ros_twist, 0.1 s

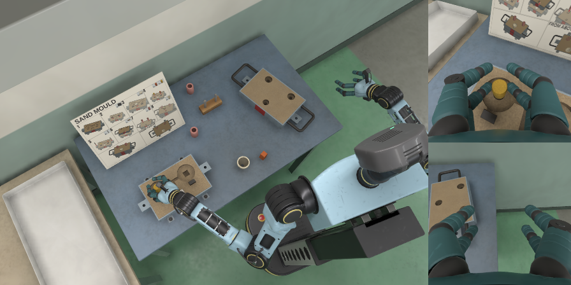R 476 -298 1083, 78 14 -61, 17 -98 0, 75, tips 19 -46 131, 19 46 131, -19 46 131, -19 -46 131. L 360 614 972, 66 48 -57, 59 -81 1, 20, tips 19 18 131, 19 -18 131, -19 -19 131, -19 19 131. Base. Camera -15 494 2324, 32 -12 -94, -35 -94 0

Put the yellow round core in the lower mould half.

right_twist: {linear: {x: 0.000, y: 0.000, z: 0.000}, angular: {x: 0.00, y: 0.00, z: 0.00}}
right_gripper: {position: 0.075}
right_thumb: {thumb_x: 0.000, thumb_y: 0.000, thumb_z: 0.000}
right_index: {index_x: 0.000, index_y: 0.000, index_z: 0.000}
right_middle: {middle_x: 0.000, middle_y: 0.000, middle_z: 0.000}
right_ring: {ring_x: 0.000, ring_y: 0.000, ring_z: 0.000}
left_twist: {linear: {x: 0.000, y: 0.000, z: -0.030}, angular: {x: 0.00, y: 0.00, z: 0.00}}
left_gripper: {position: 0.019}
left_thumb: {thumb_x: 0.000, thumb_y: 0.000, thumb_z: 0.000}
left_index: {index_x: 0.000, index_y: 0.000, index_z: 0.000}
left_middle: {middle_x: 0.000, middle_y: 0.000, middle_z: 0.000}
left_ring: {ring_x: 0.000, ring_y: 0.000, ring_z: 0.000}
cmd_vel: {linear: {x: 0.000, y: 0.000}, angular: {z: 0.00}}
